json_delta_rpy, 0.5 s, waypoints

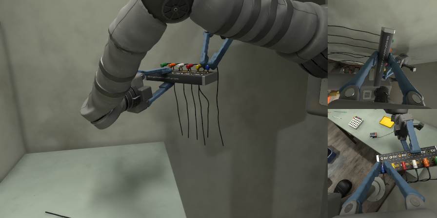R 328 271 317, -9 64 -76, 99 14 0, 9. L 438 332 275, 11 -98 14, 1 14 99, 24. Camera -161 899 417, 71 -65 -28, -69 -73 -5

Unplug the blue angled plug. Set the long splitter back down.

{"right": {"position": {"x": -0.3, "y": 0.1, "z": -1.6}, "grip": 0.00}, "left": {"position": {"x": -0.9, "y": -1.3, "z": -5.6}, "rotation": {"roll": -0.7, "pitch": 0.8, "yaw": 0.1}, "grip": 0.00}}
